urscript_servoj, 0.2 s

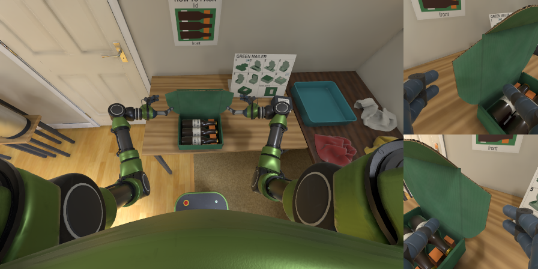R joints 23 10 89 75 -104 17, 620 -195 249, 75 56 -36, 61 -79 6, 89, tips 0 -54 146, 12 52 146, -12 53 147. L joints 19 11 91 73 -103 19, 627 204 249, 74 -57 -35, -63 -77 -6, 90, tips 0 54 145, 12 -53 147, -12 -53 147. Torso joints 725. Base. Camera 97 26 912, 45 -3 -89, -4 -100 2
servoj([0.3966, 0.1811, 1.5585, 1.3005, -1.8150, 0.2997]) # right
rq_move(75) # right
set_thumb([0.000, -0.054, 0.146]) # right
set_index([0.012, 0.052, 0.146]) # right
set_middle([-0.012, 0.053, 0.147]) # right
servoj([0.3343, 0.1848, 1.5894, 1.2706, -1.7893, 0.3277]) # left
rq_move(73) # left
set_thumb([0.000, 0.054, 0.145]) # left
set_index([0.012, -0.053, 0.147]) # left
set_middle([-0.012, -0.053, 0.147]) # left
set_torso([0.725])
set_base([0.000, 0.000, 0.0000])

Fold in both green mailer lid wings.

servoj([0.3757, 0.1988, 1.5217, 1.2936, -1.7898, 0.2856]) # right
rq_move(74) # right
set_index([0.012, 0.053, 0.146]) # right
servoj([0.3115, 0.2019, 1.5525, 1.2637, -1.7617, 0.3151]) # left
set_thumb([0.000, 0.053, 0.146]) # left
set_base([0.000, 0.000, -0.0001])
